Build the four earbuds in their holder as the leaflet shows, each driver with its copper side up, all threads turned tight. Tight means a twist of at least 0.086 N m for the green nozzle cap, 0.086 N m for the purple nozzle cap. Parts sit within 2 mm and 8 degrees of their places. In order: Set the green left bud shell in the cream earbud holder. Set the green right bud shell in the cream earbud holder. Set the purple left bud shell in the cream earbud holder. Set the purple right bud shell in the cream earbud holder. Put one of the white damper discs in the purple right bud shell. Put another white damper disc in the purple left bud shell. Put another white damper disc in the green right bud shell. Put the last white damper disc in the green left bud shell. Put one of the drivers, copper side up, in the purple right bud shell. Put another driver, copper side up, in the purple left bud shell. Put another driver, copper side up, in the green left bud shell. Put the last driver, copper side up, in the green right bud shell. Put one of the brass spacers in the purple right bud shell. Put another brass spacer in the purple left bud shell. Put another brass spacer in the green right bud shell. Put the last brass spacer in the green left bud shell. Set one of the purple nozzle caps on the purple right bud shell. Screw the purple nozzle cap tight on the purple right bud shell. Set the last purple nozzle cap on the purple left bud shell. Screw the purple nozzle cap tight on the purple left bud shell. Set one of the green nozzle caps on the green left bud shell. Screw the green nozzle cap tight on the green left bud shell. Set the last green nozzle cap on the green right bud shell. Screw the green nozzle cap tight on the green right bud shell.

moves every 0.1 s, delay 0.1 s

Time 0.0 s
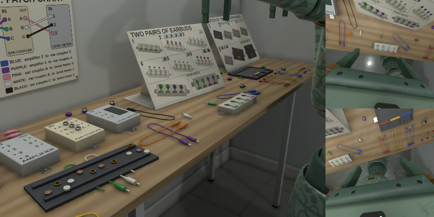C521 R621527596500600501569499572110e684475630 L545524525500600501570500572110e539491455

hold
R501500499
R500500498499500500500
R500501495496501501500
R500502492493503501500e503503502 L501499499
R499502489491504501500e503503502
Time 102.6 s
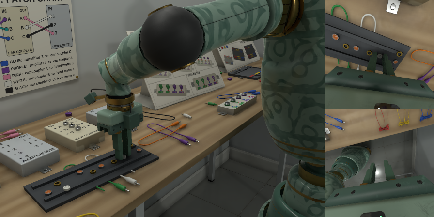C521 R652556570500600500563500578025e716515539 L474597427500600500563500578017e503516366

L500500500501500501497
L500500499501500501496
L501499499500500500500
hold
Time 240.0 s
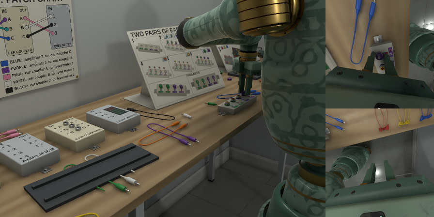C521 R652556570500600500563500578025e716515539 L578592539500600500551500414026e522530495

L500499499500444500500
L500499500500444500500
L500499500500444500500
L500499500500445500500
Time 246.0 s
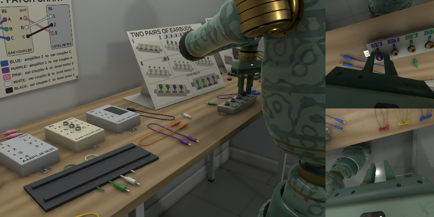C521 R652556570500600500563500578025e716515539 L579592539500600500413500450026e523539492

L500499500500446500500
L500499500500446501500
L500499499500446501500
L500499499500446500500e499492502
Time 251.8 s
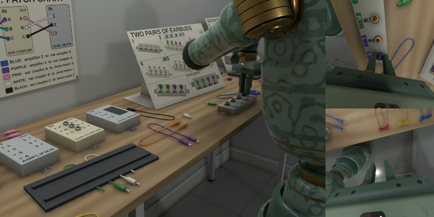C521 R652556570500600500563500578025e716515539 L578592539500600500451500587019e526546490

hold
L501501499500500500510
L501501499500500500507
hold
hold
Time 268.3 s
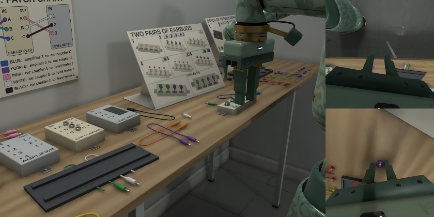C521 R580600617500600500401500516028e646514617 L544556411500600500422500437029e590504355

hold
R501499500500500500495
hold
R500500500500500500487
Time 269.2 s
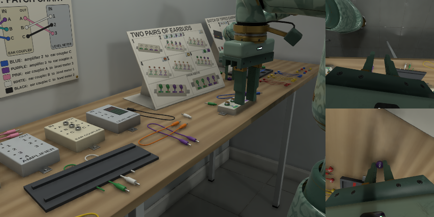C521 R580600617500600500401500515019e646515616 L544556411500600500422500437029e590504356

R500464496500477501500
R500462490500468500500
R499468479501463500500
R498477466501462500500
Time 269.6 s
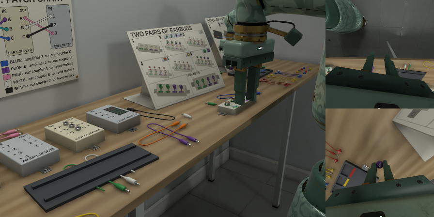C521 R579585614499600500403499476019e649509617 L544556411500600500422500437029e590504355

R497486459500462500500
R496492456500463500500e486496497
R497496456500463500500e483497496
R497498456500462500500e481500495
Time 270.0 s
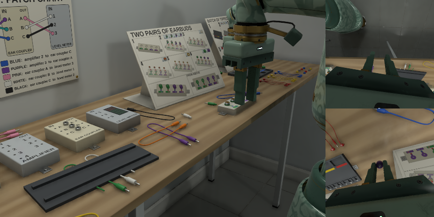C521 R578580596500600501432500427019e646507617 L544556411500600500422500437029e590504356

R497500455500463500500
R497500455499463500500
R497500456499463500500
R497499456499463501500
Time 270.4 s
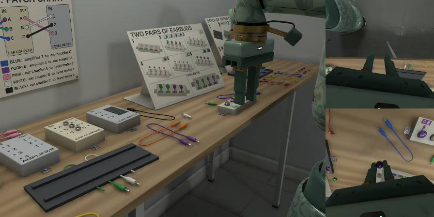C521 R576580576500600500483500401019e637508614 L544556411500600500422500437029e590504356

R497500455500463501500
R497500456500463501500
R497500456500463500500
R497500456499463500500e470503480
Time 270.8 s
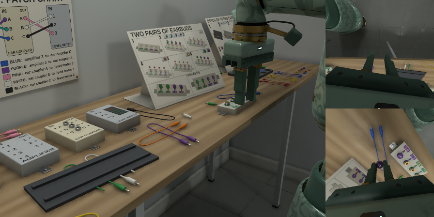C521 R574580557500600501539501408019e625510609 L544556411500600500422500437029e590504356

R497502456499463500500
R497505457499463501500
R497511462500465501500
R498517468500469501500
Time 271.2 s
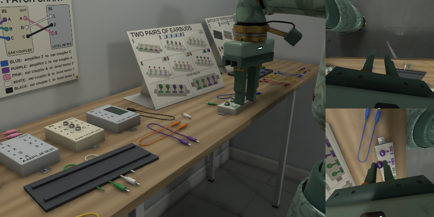C521 R572581538500600500583500444019e612513599 L544556411500600500422500437029e590504356

R499520481499479500500
R500520492499490500500
R500513498
hold
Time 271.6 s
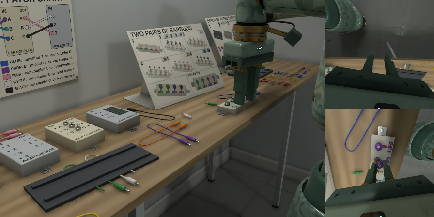C521 R571590530501600500595499468019e606521593 L544556411500600500422500437029e590504356

hold
hold
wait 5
R500500501503500499500
R499501501506500498500
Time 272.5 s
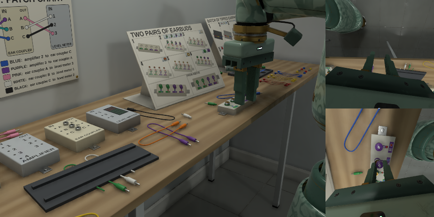C521 R571590530500600500595500467019e606522593 L544556411500600500422500437029e590504355

R498501500508500498500
R498501501508500498500
R498502501507500498500
R498501501506500498500
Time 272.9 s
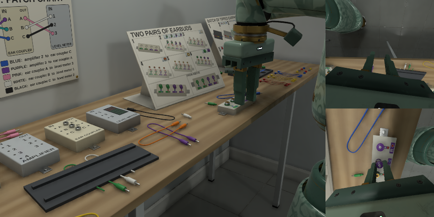C521 R570591531504599513594500467019e601519586 L544556411500600500422500437029e590504356

R499501501504499498500
R500502500
R501502500
R501502500
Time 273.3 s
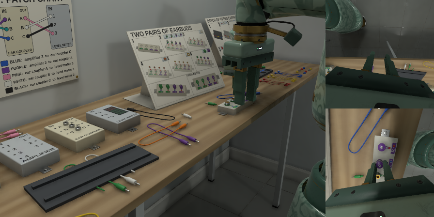C521 R570592531506598516595500468019e599518584 L544556411500600500422500437029e590504356

R501501501
R501500501499500501500
R501500501495500502500
R500501501490500503500
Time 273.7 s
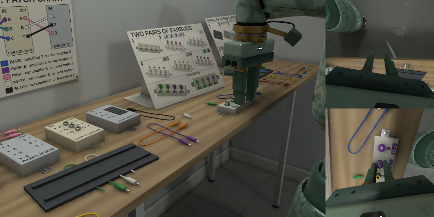C521 R570592531505599515595500468019e600519585 L544556411500600500422500437029e590504356

R500501501489501504500
R501501500491501503500
R500500500495500502500
hold
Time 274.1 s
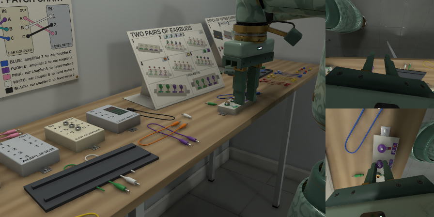C521 R570593532500600501595500467019e606523592 L544556411500600500422500437029e590504356

hold
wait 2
R501501500
R500502500
hold
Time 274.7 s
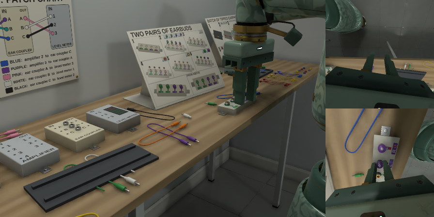C521 R570593532500600500595500468019e607524593 L544556411500600500422500437029e590504356

R501500500500504500500
R501500500500524500500
R500501500500545499500
R500501500500555499500
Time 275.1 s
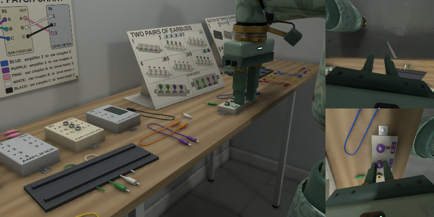C521 R570594532500600500588500453019e607524593 L544556411500600500422500437029e590504356

R501500500500557499500
R501500499500557499500
R501501499500557499500
R501500499501557499500
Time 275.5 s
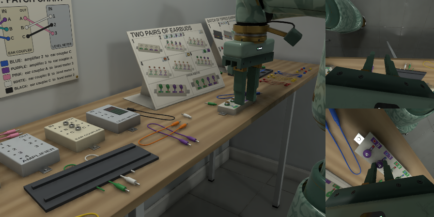C521 R570594532500600500523500403019e606520592 L544556411500600500422500437029e590504356

R500500500500557499500
R500501500500557499500
R501501500500557499500
R501501499500557499500
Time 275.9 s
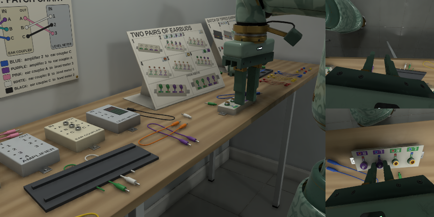C521 R570594532500600500441500420019e604515592 L544556411500600500422500437029e590504356

R501501499500557499500
R501501499500557498500
R501501499500556498500
R501501499500557499500
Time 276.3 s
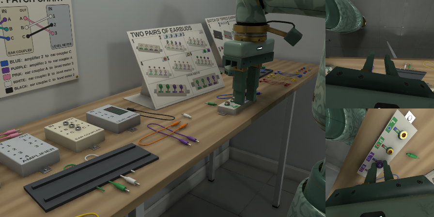C521 R570594532500600500400500493019e603511590 L544556411500600500422500437029e590504356

R501501499500557499500
R501501499500557499500
R501501499500557498500
R501501499500557498500
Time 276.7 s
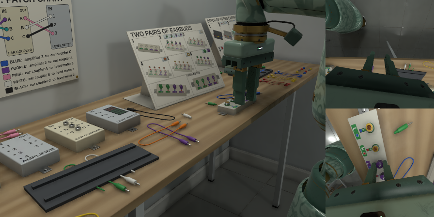C521 R570594532499600500430499572019e602507589 L544556411500600500422500437029e590504356

R501501499500557499500
R501501499500557499500
R501501499500557499500
R501501499500557499500
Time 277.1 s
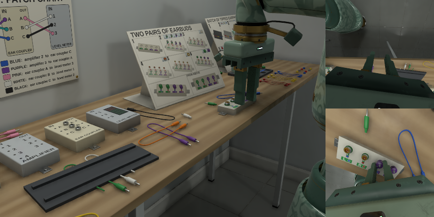C521 R570594532500600500510500600019e600502586 L544556411500600500422500437029e590504356

R501501499500557499500
R501501499500556499500
R501501499500553499500
R501501499500533499500
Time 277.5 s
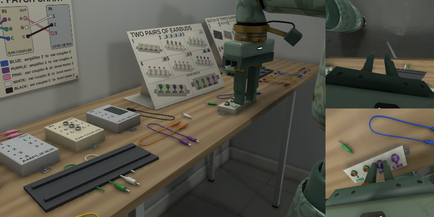C521 R570594532500600501587500549019e599495582 L544556411500600500422500437029e590504356

R501501499499511500500
hold
hold
R501501499500500499510
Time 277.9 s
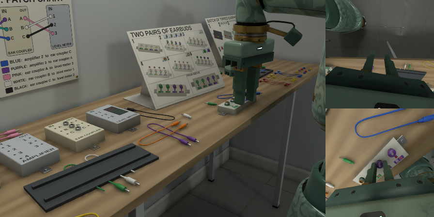C521 R570593532499600500595501530019e599494582 L544556411500600500422500437029e590504356

R501502499500500499507
R501501499500499500500
hold
R500499500500496500500
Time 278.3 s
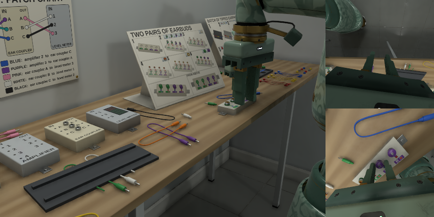C521 R570594531500600500595500530026e598495582 L544556411500600500422500437029e590504355

R500500500500476501500
R500500500499455501500
R500499501499447501500
R500499501500445501500
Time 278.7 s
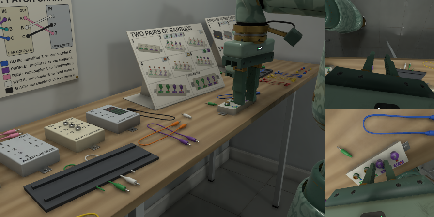C521 R570594531500600500572500569026e599499585 L544556411500600500422500437029e590504355

R500499500500444501500
R500500500500445501500
R501500500500445501500
R501500500500445501500e502508504
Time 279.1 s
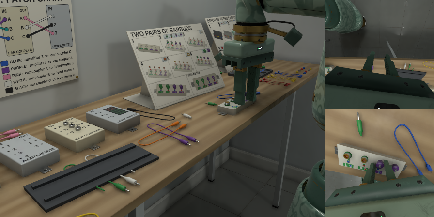C521 R570594532500600500507500600026e600502587 L544556411500600500422500437029e590504355

R500500500500445501500
R500499500500445501500
R500499500499445501500
R500500501500445501500
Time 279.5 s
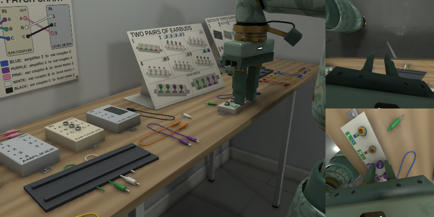C521 R570594531500600500430500572026e601507589 L544556411500600500422500437029e590504355

R500500500500445501500
R500500500500444501500
R501500500500444501500
R501499500500445501500
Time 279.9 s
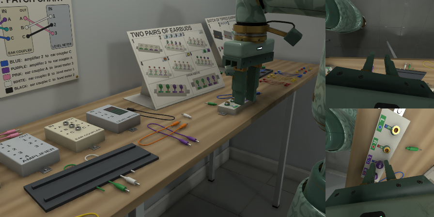C521 R570594532500600500400500495026e603512590 L544556411500600500422500437029e590504356

R500499500500445501500
R500500500499445501500
R500500500499445501500e503507502
R500500501500445501500
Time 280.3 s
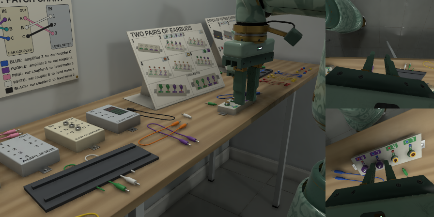C521 R570594531500600500437500422026e604516591 L544556411500600500422500437029e590504356

R500499500500445501500
R501500500500445501500
R501500500499445501500
R500499501499445501500
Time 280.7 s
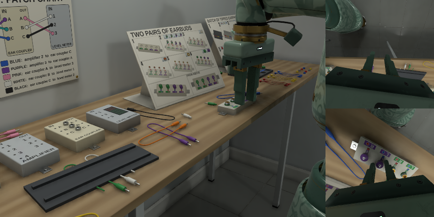C521 R570594532500600500516500401026e605519592 L544556411500600500422500437029e590504356

R500499500500444502500
R500500500500448502500
R501500500500468500500
R500500500500489500500
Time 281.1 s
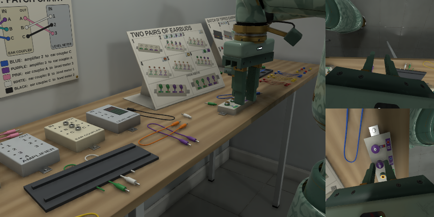C521 R570594532500600500583500445026e607524593 L544556411500600500422500437029e590504356

R500500500
hold
hold
hold
R500499500500500500484
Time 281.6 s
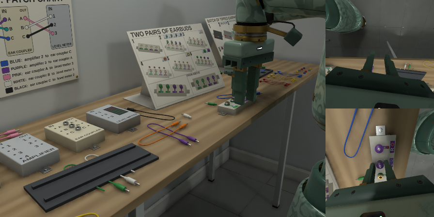C521 R570594532500600500588500453026e607524593 L544556411500600500422500437029e590504355

hold
hold
hold
R501500500500514500500
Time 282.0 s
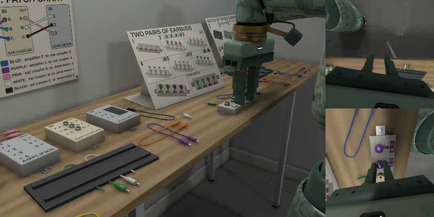C521 R570594532500600500588500453019e607524593 L544556411500600500422500437029e590504355

R501500500500537499500
R500500500500552499500
R500500500500557499500
R500500500500558499500
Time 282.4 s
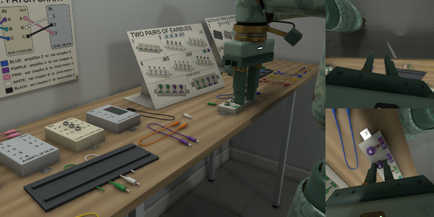C521 R570594532500600500548500412019e606522592 L544556411500600500422500437029e590504356

R500500500501558499500
R500500500501558499500
R500500500501558499500
R500500500500558499500
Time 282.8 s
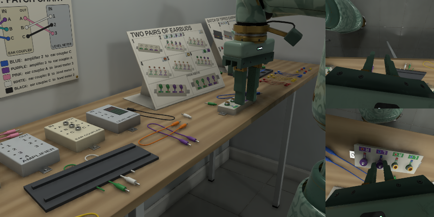C521 R570594532500600500462500407019e605518592 L544556411500600500422500437029e590504356

R500500500500558499500
R500500500501558499500
R500500500501558499500
R500500500500558499500
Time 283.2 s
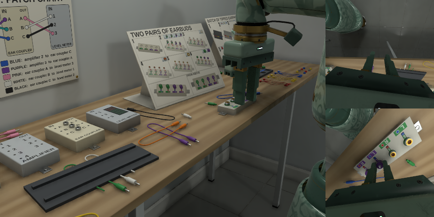C521 R570594532500600500404500471019e604513591 L544556411500600500422500437029e590504356

R501500500500558499500
R501500500500558499500
R501500500500558499500
R501500500500558499500
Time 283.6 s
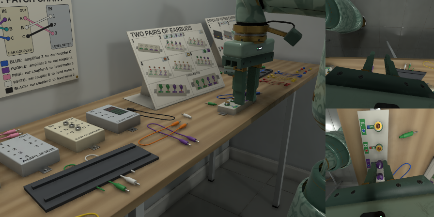C521 R570594532499600500417500555019e602509590 L544556411500600500422500437029e590504356

R501500500500558498500e495486493
R501500500500558498500
R500500501501558499500
R500500500501558499500
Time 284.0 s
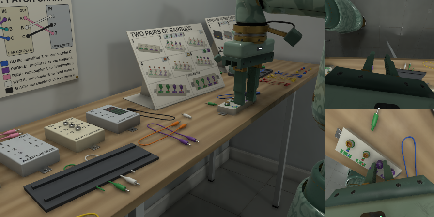C521 R570594532500600500490500600019e601503587 L544556411500600500422500437029e590504356

R500500500500558499500
R501500500500558499500
R501500500500558499500
R500500500500545499500
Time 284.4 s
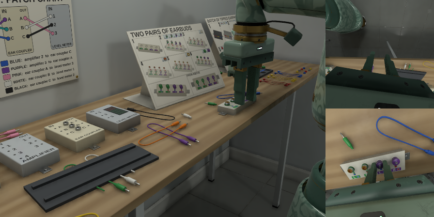C521 R570594532500600500571500571019e599498584 L544556411500600500422500437029e590504356

R500500500500521500500
R500500500500505500500
hold
hold
